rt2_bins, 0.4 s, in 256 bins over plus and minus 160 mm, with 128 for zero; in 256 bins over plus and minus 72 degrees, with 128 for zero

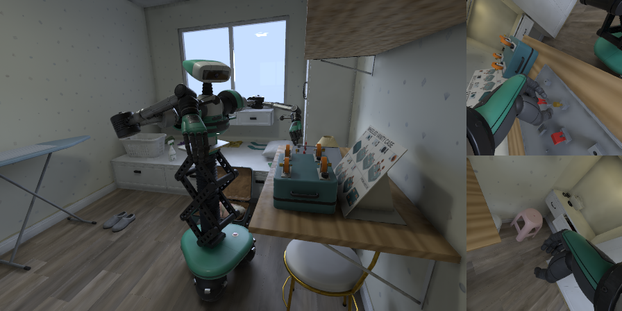R 423 -490 1116, 1 1 -100, 82 -57 0, 42, tips 15 18 125, 21 75 125, 4 76 125, -12 76 122, -28 78 109. L 435 360 962, 25 3 -97, -9 100 1, 14, tips 15 -26 124, 15 -67 125, 6 -44 75, -10 -40 66, -21 -39 59. Base. Camera 926 -1003 1336, -56 77 -30, 81 58 -4

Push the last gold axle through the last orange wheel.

0 128 128 128 128 128 128 143 128 128 128 128 128 128 128 128 128 128 128 128 128 128 128 132 128 100 128 127 129 216 128 128 128 128 128 128 128 128 128 128 128 128 128 128 128 128 128 128
